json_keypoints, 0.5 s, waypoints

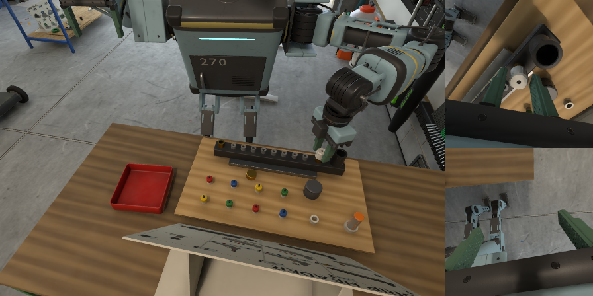R 253 -350 324, 0 0 -100, 0 -100 0, 110. L 455 279 94, 1 0 -100, 94 34 0, 35. Base. Camera 942 42 629, -67 -5 -74, -7 100 -1
{"right": {"points": [252.9, -350.4, 444.1, 253.0, -285.4, 324.1, 252.9, -415.4, 324.1]}, "left": {"points": [454.4, 279.7, 213.6, 480.8, 288.7, 93.7, 429.5, 270.3, 93.4]}, "base": [0.0, 0.0, 0.000]}

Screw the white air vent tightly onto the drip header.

{"right": {"points": [252.8, -350.4, 444.1, 252.9, -285.3, 324.2, 252.8, -415.3, 324.1]}, "left": {"points": [454.4, 279.7, 214.0, 464.1, 282.8, 94.0, 445.4, 275.8, 94.0]}, "base": [-0.1, 0.1, 0.000]}
